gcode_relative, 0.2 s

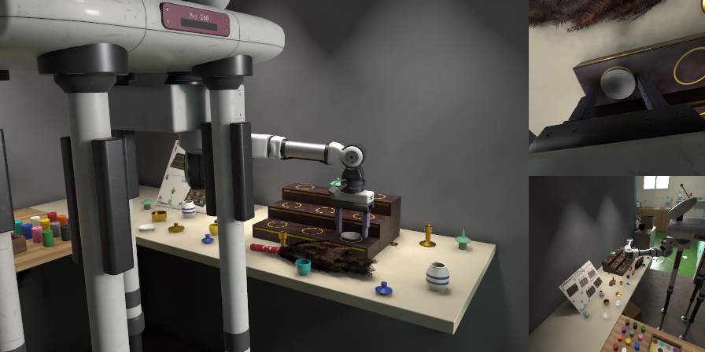R 676 -148 70, 0 0 -100, 1 100 0, 70. Base. Camera -481 -642 485, 81 56 -20, 57 -82 -2

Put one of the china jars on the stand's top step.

G91 G1 X-10.7 Y-26.3 Z17.6
